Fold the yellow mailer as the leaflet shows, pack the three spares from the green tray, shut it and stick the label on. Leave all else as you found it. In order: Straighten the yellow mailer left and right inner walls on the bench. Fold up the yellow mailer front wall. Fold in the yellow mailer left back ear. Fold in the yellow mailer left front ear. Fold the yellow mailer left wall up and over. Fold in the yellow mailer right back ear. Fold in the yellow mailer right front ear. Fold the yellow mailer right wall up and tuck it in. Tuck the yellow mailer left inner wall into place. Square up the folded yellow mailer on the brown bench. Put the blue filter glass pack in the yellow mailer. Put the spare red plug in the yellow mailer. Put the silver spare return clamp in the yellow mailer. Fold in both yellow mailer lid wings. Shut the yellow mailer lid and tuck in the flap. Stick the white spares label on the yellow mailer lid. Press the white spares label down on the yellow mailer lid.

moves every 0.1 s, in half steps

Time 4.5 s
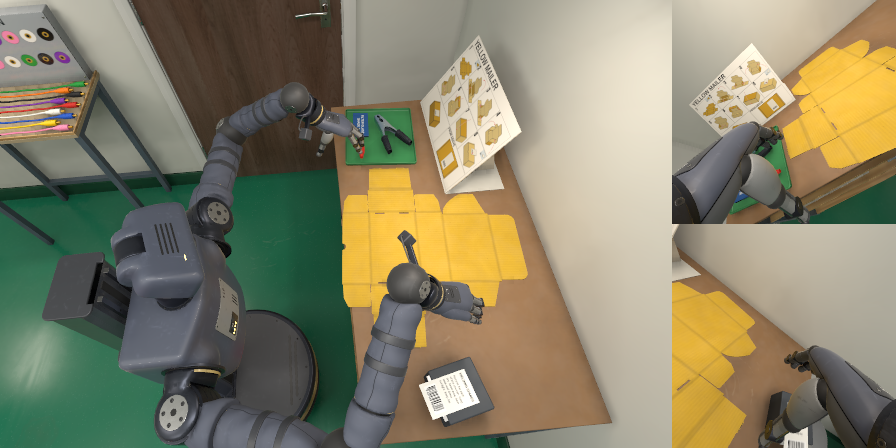C560 R548710317500600500600500509096t515488623i521606624m504606625r487607622l472604602e494695247 L493720437500600500400500491096t515512623i521394624m504394625r487393622l472396602e411721461

hold
R500496500 L500496500
R500486500e500486500 L500486500e500486500
R500474500e500472500 L500474500e498470500
R498462500e500462500 L498460498e500462500
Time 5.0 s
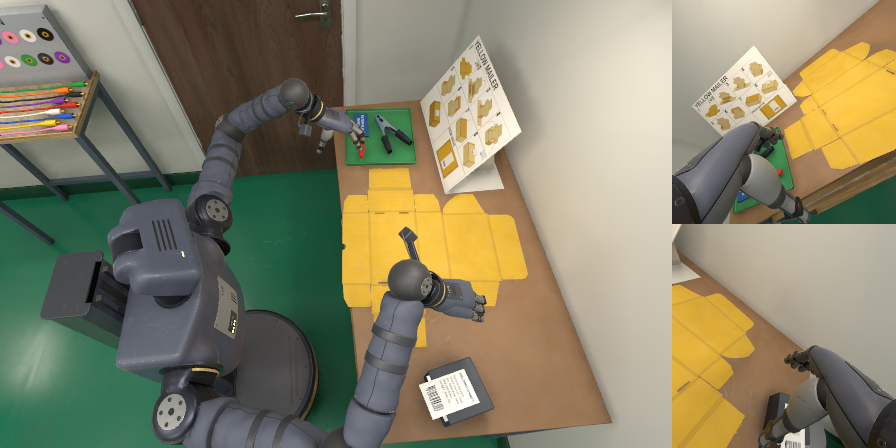C560 R548706317500600500600500509096t515488623i521606624m504606625r487607622l472604602e494692247 L493717438500600500400500491096t515512623i521394624m504394625r487393622l472396602e411718461

R498452498e500456502 L498450498e510462500
R500448500e500454502 L500448500e512460500
R500452500e500454502 L502452500e506456500
R500458500e500458500 L502458500e500456500
R500458500e500458500 L500458500e500458500
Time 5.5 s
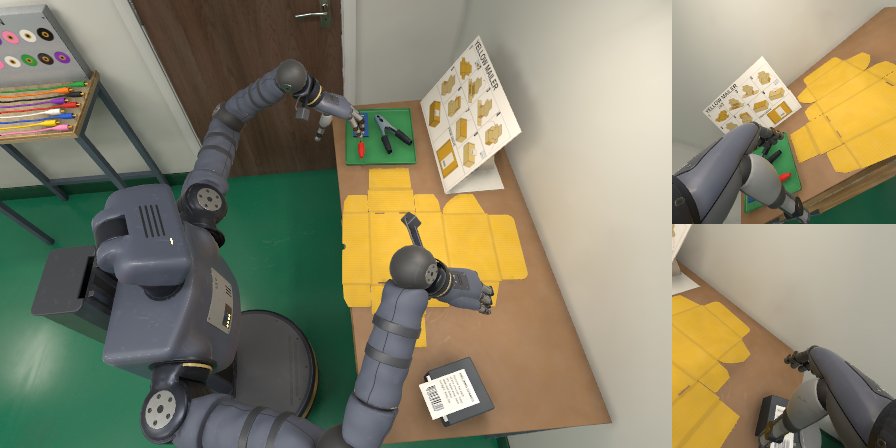C560 R548692317500600500600500509096t515488623i521606624m504606625r487607622l472604602e494680247 L493703437500600500400500491096t515512623i521394624m504394625r487393622l472396602e413707460

R500458500e500458500 L500458500e498458500
R500456500e500458500 L500456500e500458500
R500458500e500458498 L500458500e500458500
R500458500e500456498 L500458500e498456500
R500458498e500456498 L500456498e498454500
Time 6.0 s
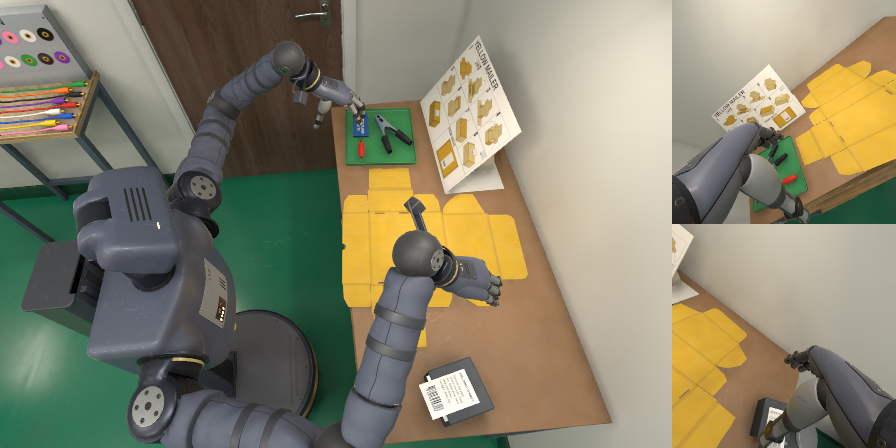C560 R548681317500600500600500509096t515488623i521606624m504606625r487607622l472604602e494668247 L493691438500600500400500491096t515512623i521394624m504394625r487393622l472396602e412695460

R498456498e500456500 L500454498e498454500
R498458500e500458500 L500458500e498456500
R500464500e500462498 L500466500e492458500
R500478500e500472496 L500478500e488464500
R500490500 L500490500e492482500
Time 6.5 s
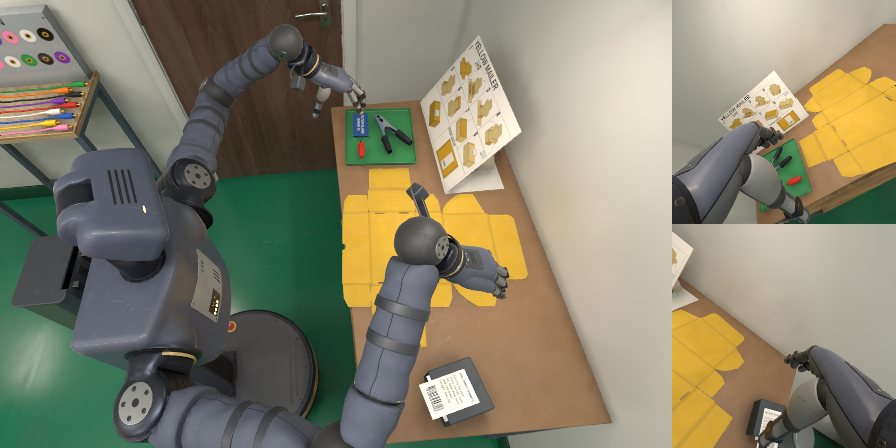C560 R548672317500600500600500509096t515488623i521606624m504606625r487607622l472604602e494657247 L493682437500600500400500491096t515512623i521394624m504394625r487393622l472396602e411684461

R500498500
hold
hold
hold
hold
B499500505
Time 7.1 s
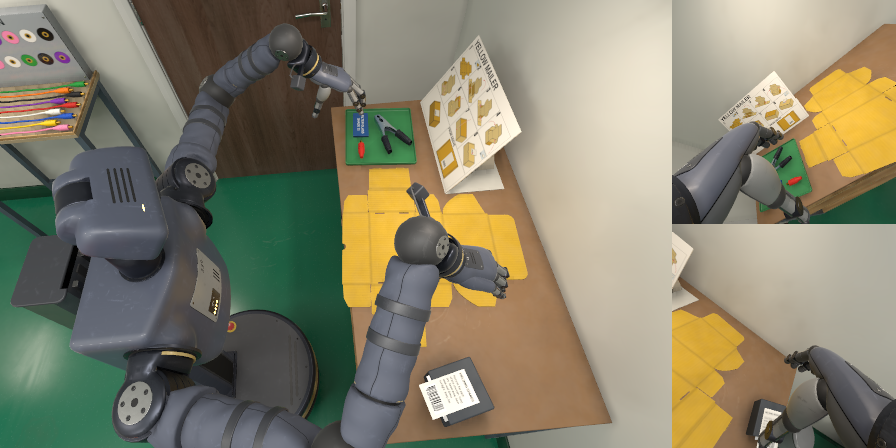C560 R548672317500600500600500509096t515488623i521606624m504606625r487607622l472604602e494657247 L493682437500600500400500491096t515512623i521394624m504394625r487393622l472396602e411683461

B497500514
B494500524
L494498502 B491500534
B489500543
R496498502 L494498502 B487499552
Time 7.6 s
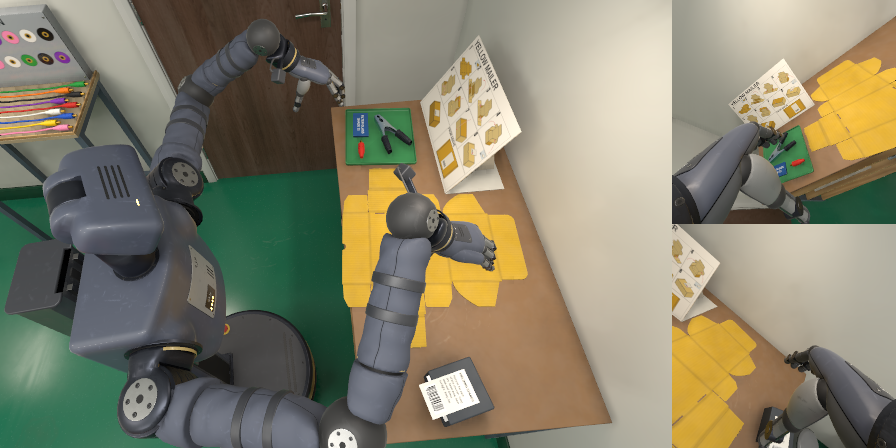C560 R544672331500600500598500519096t515488623i521606624m504606625r487607622l472604602e498657256 L477682446500600500402500482096t515512623i521394624m504394625r487393622l472396602e393683461

R498498502 B485499558
B484499564
R498498500 B483499569
B481499575
R498498500 B480499578
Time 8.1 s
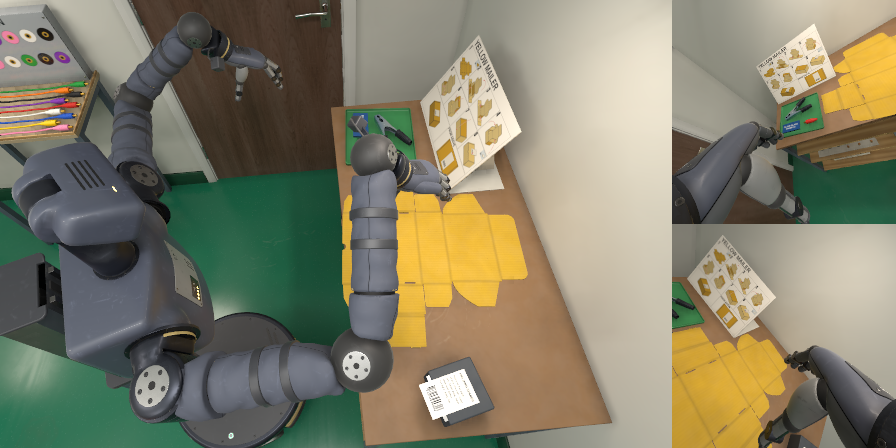C560 R528672367500600500591500542096t515488623i521606624m504606625r487607622l472604602e501657282 L434682461500600500409500458096t515512623i521394624m504394625r487393622l472396602e349683454

L496498498 B480498580
R498498500 B479498581
B479498580
L500500498 B480498578
B481498576
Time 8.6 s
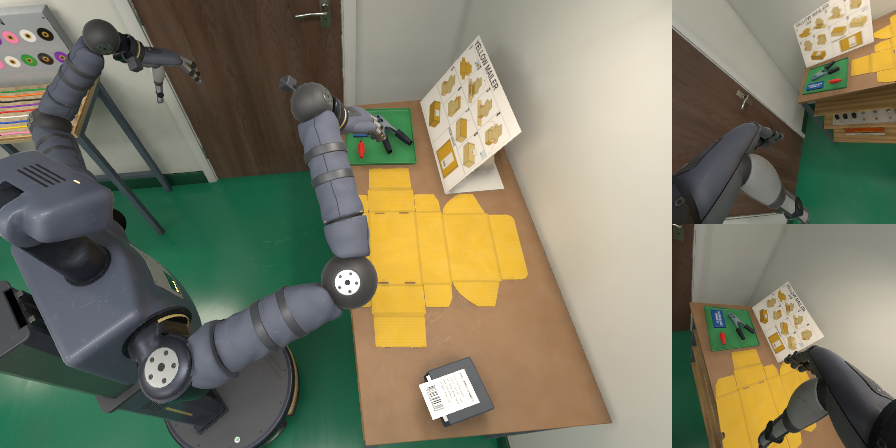C560 R497672402500600500574500568096t515488623i521606624m504606625r487607622l472604602e497657314 L379682464500600500426500433096t515512623i521394624m504394625r487393622l472396602e300683432

B482499571
R502500498 B483499565
B485499560
B487499554
R502500498 B489499546
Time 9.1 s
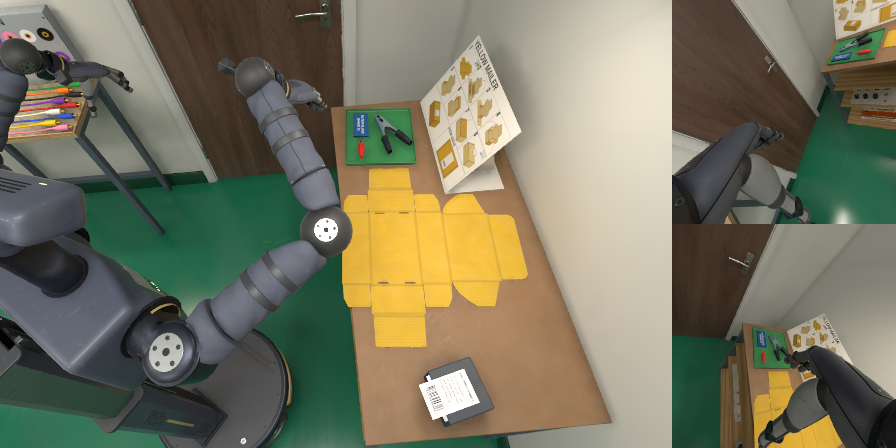C560 R465672423500600500555500583096t515488623i521606624m504606625r487607622l472604602e487657337 L336682454500600500445500417096t515512623i521394624m504394625r487393622l472396602e267683404

L504500500 B490499537
B493499527
R504500498 L504500500 B496499517
R506502498 L506500502 B498499508
B503499504
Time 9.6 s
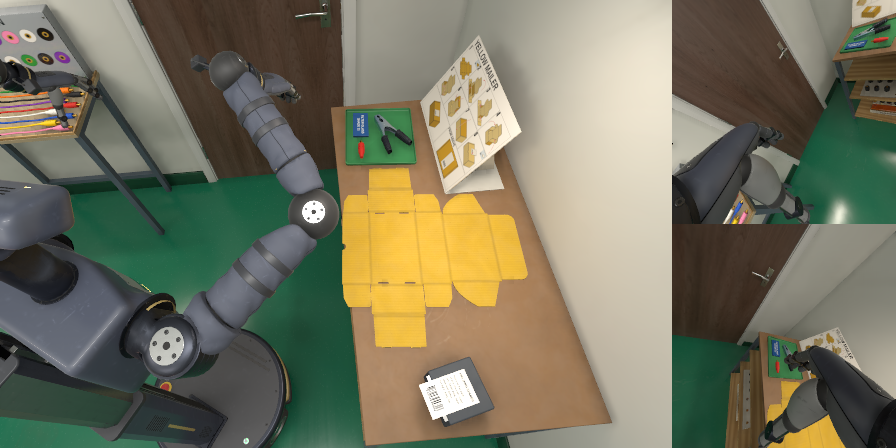C560 R453672428500600500548500588096t515488623i521606624m504606625r487607622l472604602e482657344 L321682448500600500452500412096t515512623i521394624m504394625r487393622l472396602e257683392

B513500504
B523500508
B533500513
B542500517
R502502506 B550501520
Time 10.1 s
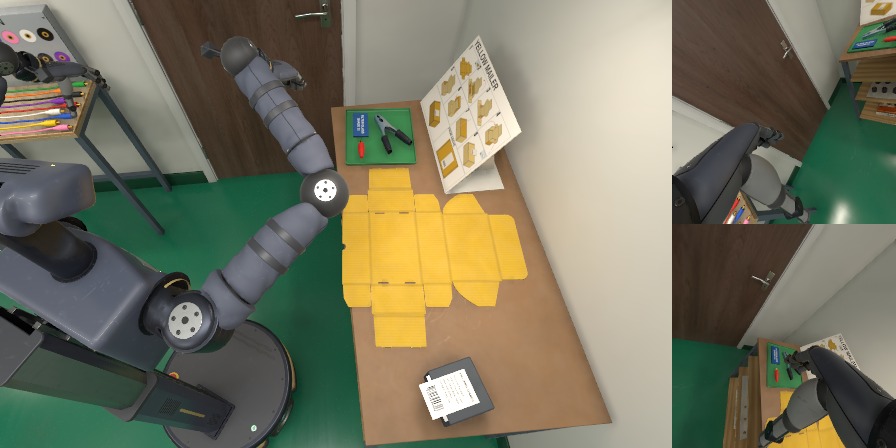C560 R456672442500600500545500589096t515488623i521606624m504606625r487607622l472604602e488657359 L325682459500600501454500411096t515512623i521394624m504394625r487393622l472396602e262683402

B557501521
B562501521
R500502504 L500502502 B565501522
B567502523
B568502523
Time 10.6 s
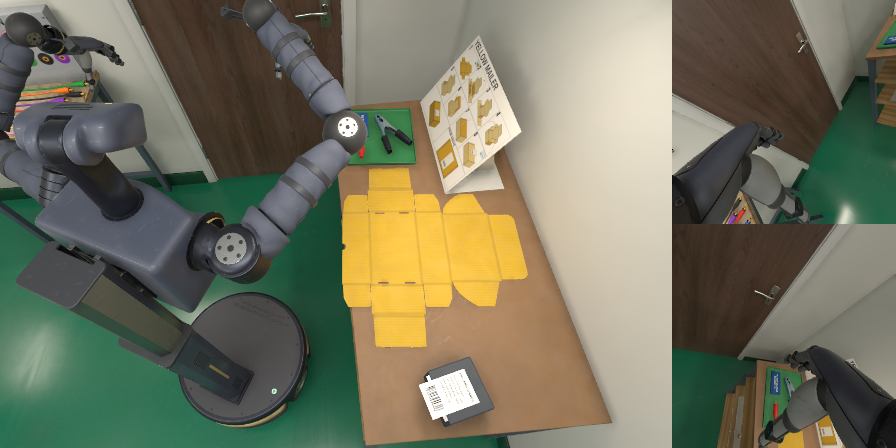C560 R461672479500600500538500592096t515488623i521606624m504606625r487607622l472604602e498657399 L328682485500600500462500408096t515512623i521394624m504394625r487393622l472396602e269683423

B567502522
B564502520
B559501518
R502498496 L500498498 B552501515
B545501514
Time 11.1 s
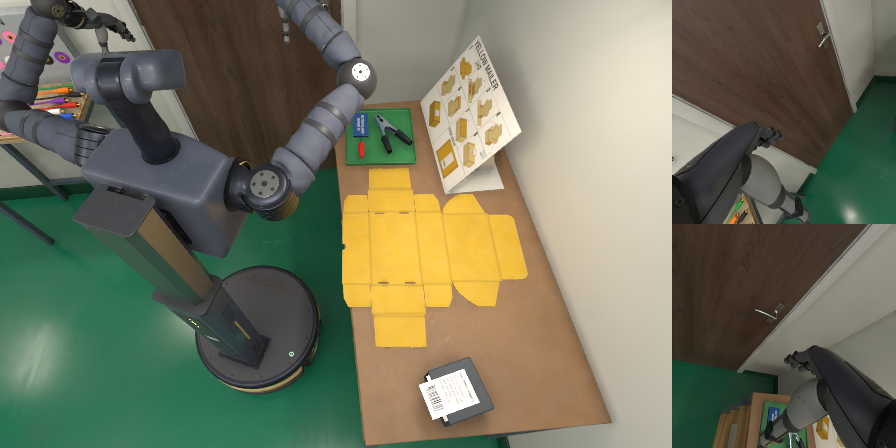C560 R462672516500600499532501595096t515488623i521606624m504606625r487607622l472604602e505657438 L329682513500600500468500405096t515512623i521394624m504394625r487393622l472396602e275683446

B537501512
B527501508
B517501504
hold
B501501494
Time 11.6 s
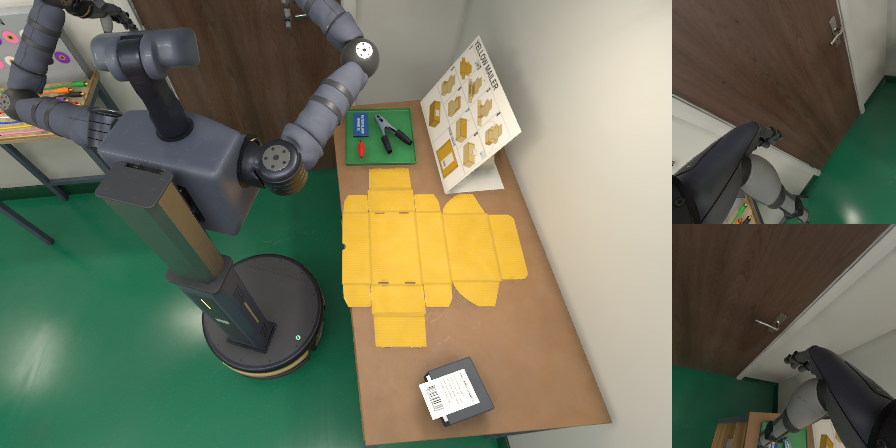C560 R462672530500600499529501596096t515488623i521606624m504606625r487607622l472604602e507657454 L329682523500600500471500404096t515512623i521394624m504394625r487393622l472396602e277683455

B498501487
B498501478
L504500502 B498501470
R504502502 B498501462
B498501455
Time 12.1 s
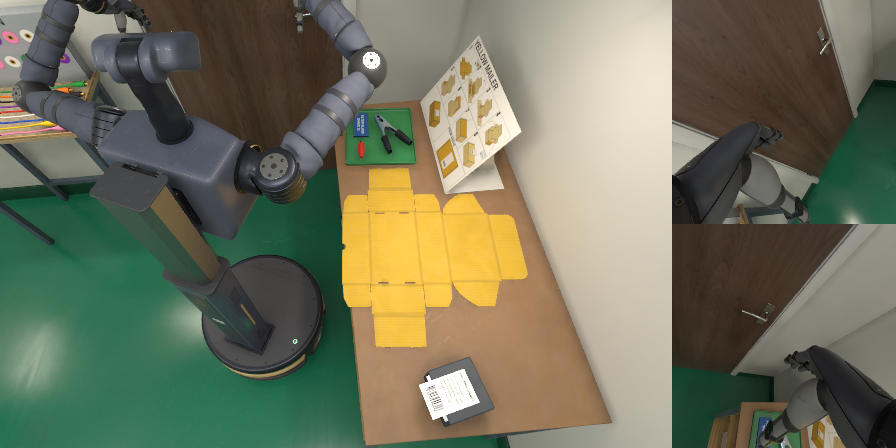C560 R472672524500600500536500593096t515488623i521606624m504606625r487607622l472604602e512657443 L339682527500600500464500407096t515512623i521394624m504394625r487393622l472396602e284683465

L502498498 B497501448
R502498496 B497501441
B496501436
L502500500 B496501431
B496501427
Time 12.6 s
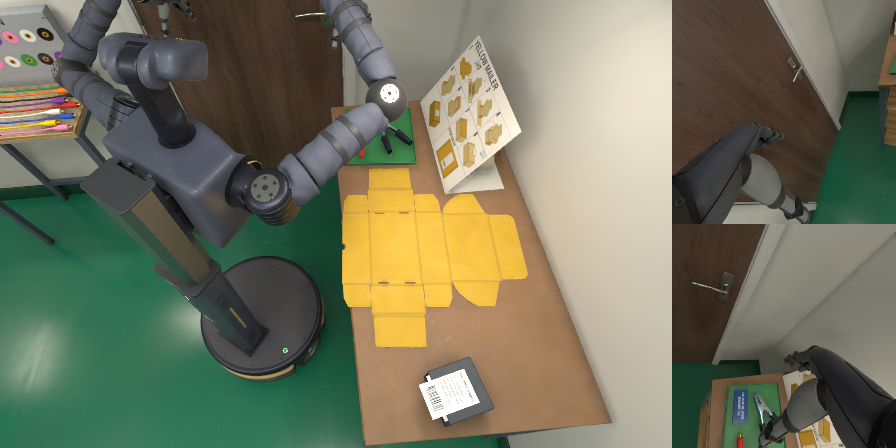C560 R502672501500600500557500582096t515488623i521606624m504606625r487607622l472604602e521657414 L374682536500600500443500418096t515512623i521394624m504394625r487393622l472396602e304683488

B496501423
B495501420
B495501418
R500498496 B496501418
B496501419
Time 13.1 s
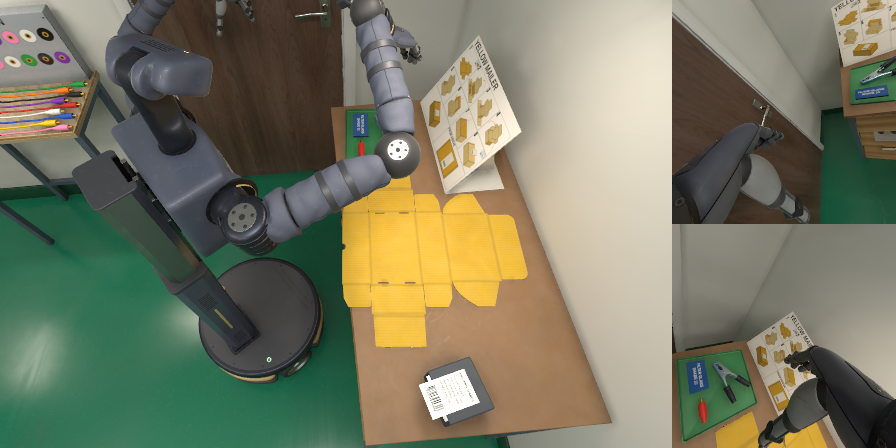C560 R530672462500600500579500561096t515488623i521606624m504606625r487607622l472604602e523657375 L418682535500600500421500439096t515512623i521394624m504394625r487393622l472396602e337683510

R500500500 B496501419
B496501421
B496501424
B496501428
B496501432
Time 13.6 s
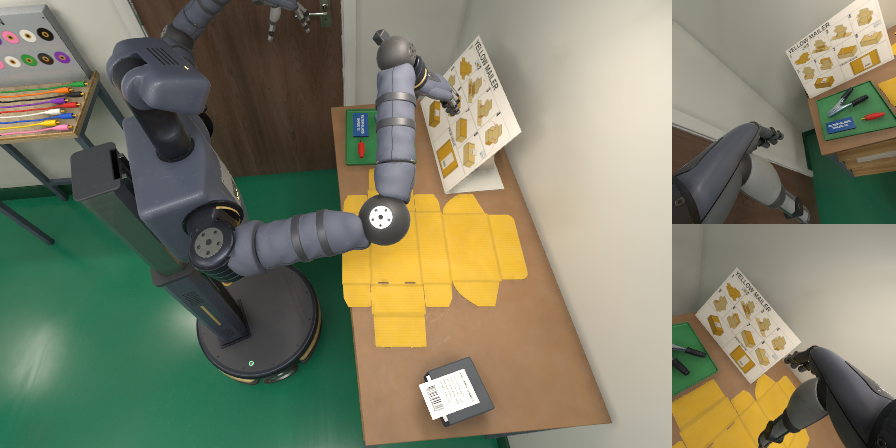C560 R545672419500600500594500535096t515488623i521606624m504606625r487607622l472604602e512657337 L459682521500600500406500465096t515512623i521394624m504394625r487393622l472396602e375683521

B497501438
B497501444
R500500502 B498501450
B498501457
B499501465
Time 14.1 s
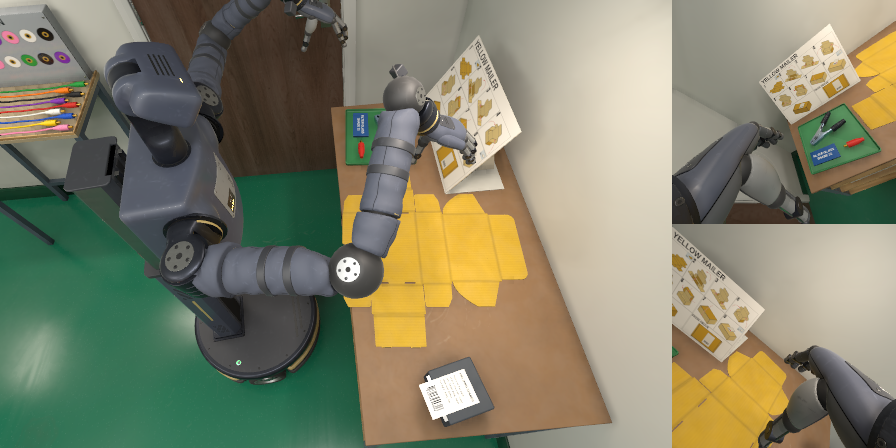C560 R548672388500600500599500516096t515488623i521606624m504606625r487607622l472604602e499657314 L485682505500600500401500485096t515512623i521394624m504394625r487393622l472396602e402683522

R498500502 L498500502 B499501473
B499501481
L498500502 B500501490
R500498504
L498500502
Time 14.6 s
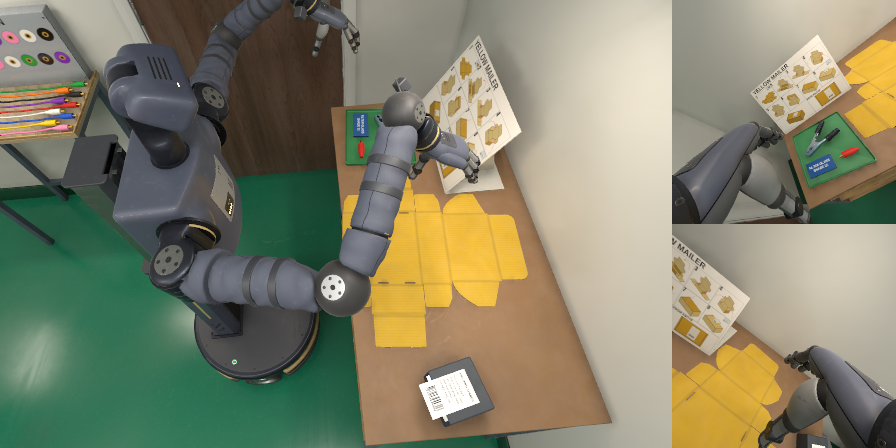C560 R548672379500600500600500510096t515488623i521606624m504606625r487607622l472604602e495657309 L491682499500600500400500490096t515512623i521394624m504394625r487393622l472396602e409683522

hold
hold
hold
Lt505497501i500497499m500499500 B500500500
L500500500t534476501i501487494m500492499r500497499
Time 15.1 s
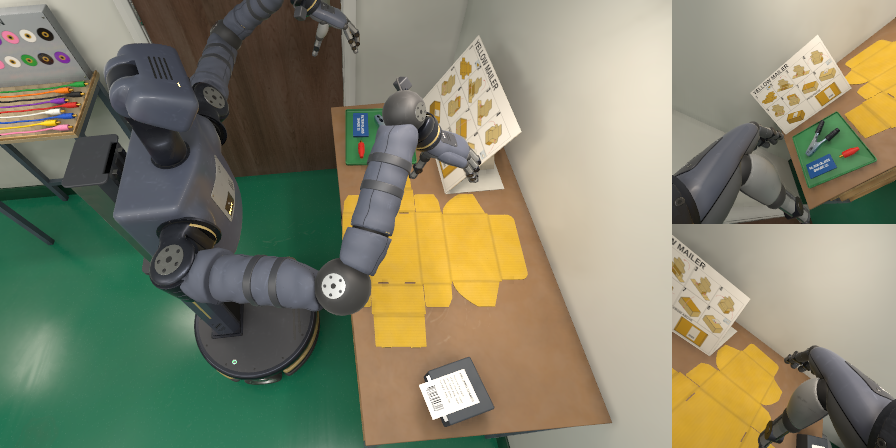C560 R548672379500600500600500510096t515488623i521606624m504606625r487607622l472604602e495657309 L491682499500600500400500491096t516511623i521394624m504394625r487393622l472396602e409683522

Lt557446489i503478488m500478495r499488496l498496497
Lt553420469i505468477m500465486r497476488l494493495
Lt515412454i504475479m500468484r496473484l491487489
Lt485434461i503485486m501480486r497481487l490484486
Lm501490491r498488490l494489489
